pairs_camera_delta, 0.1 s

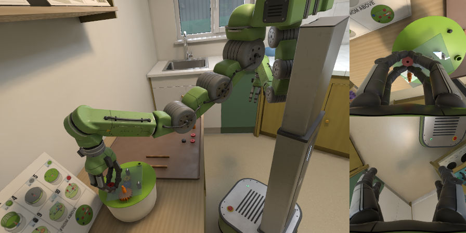R 604 -143 1357, 12 86 49, -71 42 -57, 126, tips 18 -74 147, 18 74 147, -18 74 147, -18 -74 147. L -219 233 634, 12 86 49, 46 -49 74, 0, tips 18 6 147, 18 -6 146, -18 -7 146, -18 6 146. Base. Camera 647, -12 -86 -49

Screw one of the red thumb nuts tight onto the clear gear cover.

R: position x=+0 y=+0 z=+0 index index_x=+0 index_y=+0 index_z=+0 middle middle_x=+0 middle_y=+0 middle_z=+0 ring ring_x=+0 ring_y=+0 ring_z=+0 | L: position x=+0 y=-1 z=+0 rotation rx=+1.7 ry=+13.5 rz=+7.9 thumb thumb_x=+0 thumb_y=-9 thumb_z=-5 index index_x=+0 index_y=+14 index_z=-7 middle middle_x=+0 middle_y=+13 middle_z=-7 ring ring_x=+0 ring_y=-13 ring_z=-7 | base forward=+0 left=+0 turn_left=+0.0
